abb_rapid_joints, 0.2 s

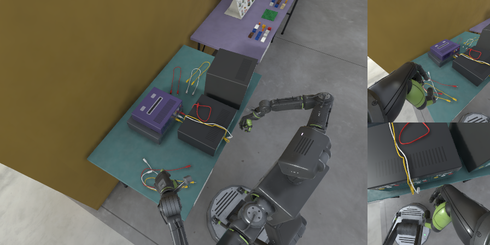R joints 67 80 -90 119 85 -51 69, 352 -254 131, -36 59 -72, 79 -22 -57, 11, tips 17 28 107, 17 66 108, 7 43 74, -10 40 66, -21 39 59. L joints 87 95 -58 119 106 -71 36, 378 334 419, 1 -42 -91, -100 0 -1, 11, tips 18 -28 106, 17 -66 108, 7 -43 74, -10 -40 66, -21 -40 59. Torso joints 453. Base. Camera 138 497 1391, 37 -36 -86, -70 -71 0
T_ROB_R: MoveAbsJ [67.1,79.5,-90.3,118.6,84.7,-51.0,69.2], vmax, fine, tool0;
T_ROB_R: g_MoveTo 11.3;
T_ROB_R: Set_thumb [17.2,28.1,106.8];
T_ROB_R: Set_index [17.3,65.7,108.3];
T_ROB_R: Set_middle [6.6,43.2,74.0];
T_ROB_R: Set_ring [-10.0,40.0,65.7];
T_ROB_R: Set_little [-21.4,38.7,59.4];
T_ROB_L: MoveAbsJ [86.5,95.1,-57.8,119.5,106.4,-70.6,36.3], vmax, fine, tool0;
T_ROB_L: g_MoveTo 11.3;
T_ROB_L: Set_thumb [17.7,-28.2,106.3];
T_ROB_L: Set_index [17.4,-65.8,107.6];
T_ROB_L: Set_middle [6.5,-43.3,74.1];
T_ROB_L: Set_ring [-10.0,-39.8,66.3];
T_ROB_L: Set_little [-21.0,-39.5,59.0];
Set_torso [452.9];
Set_base [0.0,0.0,0.0];

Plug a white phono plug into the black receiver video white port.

T_ROB_R: MoveAbsJ [65.4,81.0,-90.4,120.0,81.7,-47.6,79.4], vmax, fine, tool0;
T_ROB_R: g_MoveTo 11.2;
T_ROB_R: Set_thumb [17.2,27.5,107.1];
T_ROB_R: Set_index [17.2,65.7,108.2];
T_ROB_R: Set_middle [6.6,43.2,74.1];
T_ROB_R: Set_ring [-10.1,39.9,65.8];
T_ROB_R: Set_little [-21.1,39.4,59.1];
T_ROB_L: g_MoveTo 11.5;
T_ROB_L: Set_thumb [17.7,-28.3,106.3];
T_ROB_L: Set_index [17.2,-66.1,107.4];
T_ROB_L: Set_middle [6.5,-43.4,74.2];
T_ROB_L: Set_little [-21.5,-39.6,58.7];
